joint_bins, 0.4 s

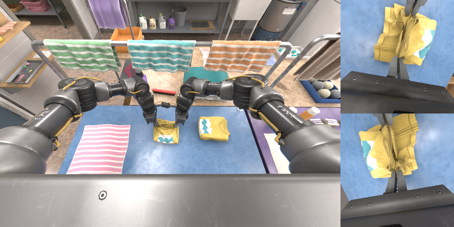R joints 69 7 -105 68 -61 3 62, 481 -37 913, -19 21 -96, 98 -1 -20, 4. L joints 67 13 -99 70 -65 0 55, 487 86 914, -20 -21 -96, -98 2 20, 4. Torso joints 946. Base. Head 0 58. Camera 119 0 1627, 53 0 -85, 0 -100 0

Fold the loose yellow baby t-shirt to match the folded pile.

125 124 126 117 130 132 122 12 125 125 126 118 131 131 122 10 128 128 128 128 128 128
